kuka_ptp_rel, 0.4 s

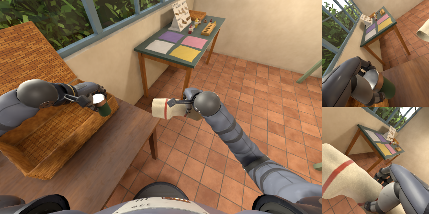R joints 28 23 -36 130 6 -101 42, 493 -122 212, 18 -1 -98, 98 0 18, 52, tips 15 8 124, 21 75 126, 4 75 126, -13 72 121, -28 69 109. L joints 32 73 -30 135 53 -67 41, 463 259 263, 14 -4 -99, -96 25 -14, 48, tips 14 -13 125, 20 -76 126, 4 -76 125, -13 -70 122, -27 -72 109. Torso joints 759. Base. Head 0 52. Camera 126 0 664, 62 0 -79, 0 -100 0

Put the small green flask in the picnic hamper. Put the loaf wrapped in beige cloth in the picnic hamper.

R: GRIP(37.8)
L: PTP_REL {A1 0.06, A2 -0.08, A3 -0.03, A4 0.01, A5 -0.03, A6 -0.10, A7 0.01}
L: GRIP(32.9)
SET_base({forward 2.2, left 0.0, turn_left 2.17})
